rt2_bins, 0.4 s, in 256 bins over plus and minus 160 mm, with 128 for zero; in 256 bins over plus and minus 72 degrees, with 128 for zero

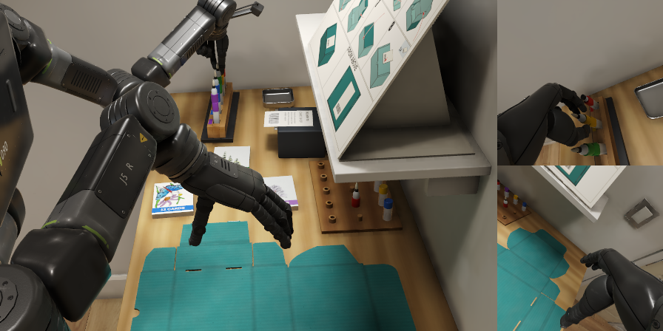R 408 -200 261, 0 0 -100, 100 0 0, 96, tips 15 -12 123, 21 106 124, 4 106 125, -13 107 122, -28 104 102. L 420 665 128, 1 0 -100, 17 -99 0, 23, tips 15 -28 124, 24 -66 125, 6 -66 125, -10 -40 66, -21 -39 59. Base. Camera 384 -882 807, 5 84 -54, 99 -9 -5

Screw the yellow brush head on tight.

0 128 128 128 128 128 128 0 128 128 128 128 128 128 128 128 128 128 128 128 128 128 128 128 128 128 129 128 150 228 128 127 127 128 129 127 128 129 127 128 128 128 128 128 128 128 128 128
